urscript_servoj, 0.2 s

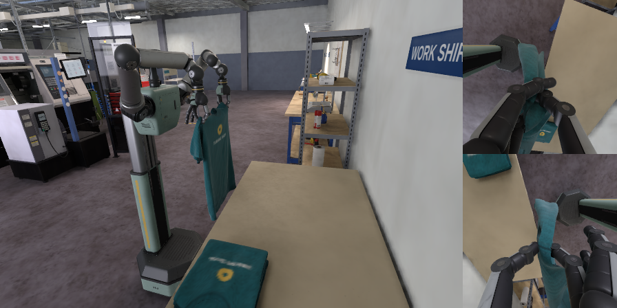R joints 152 36 -120 120 -75 43 -3, 428 -186 526, 4 -1 -100, -98 17 -4, 0, tips 0 -8 143, 23 78 145, 0 5 144, -23 78 145. L joints 151 37 -119 120 -76 43 -3, 427 188 523, 4 1 -100, 98 18 4, 0, tips 0 -10 139, 23 15 139, 0 -19 153, -23 13 140. Torso joints 872. Base. Camera 950 -1316 822, -29 89 -36, 95 30 -3
servoj([2.6457, 0.6291, -2.1012, 2.0926, -1.3096, 0.7591, -0.0568]) # right
rq_move(255) # right
set_thumb([0.000, -0.008, 0.143]) # right
set_index([0.023, 0.078, 0.145]) # right
set_middle([0.000, 0.005, 0.144]) # right
set_ring([-0.023, 0.078, 0.145]) # right
servoj([2.6275, 0.6419, -2.0846, 2.0966, -1.3282, 0.7503, -0.0597]) # left
rq_move(255) # left
set_thumb([0.000, -0.010, 0.139]) # left
set_index([0.023, 0.015, 0.139]) # left
set_middle([0.000, -0.019, 0.153]) # left
set_ring([-0.023, 0.013, 0.140]) # left
set_torso([0.872])
set_base([0.000, 0.000, 0.0000])

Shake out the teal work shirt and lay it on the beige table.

servoj([2.6468, 0.6273, -2.0966, 2.0856, -1.3181, 0.7653, -0.0629]) # right
set_thumb([0.000, 0.017, 0.127]) # right
set_middle([0.000, -0.032, 0.116]) # right
set_ring([-0.023, 0.077, 0.146]) # right
servoj([2.6311, 0.6408, -2.0803, 2.0932, -1.3342, 0.7568, -0.0620]) # left
set_thumb([0.000, -0.025, 0.127]) # left
set_index([0.023, 0.015, 0.138]) # left
set_middle([0.000, 0.018, 0.136]) # left
set_ring([-0.023, 0.014, 0.138]) # left
set_torso([0.864])
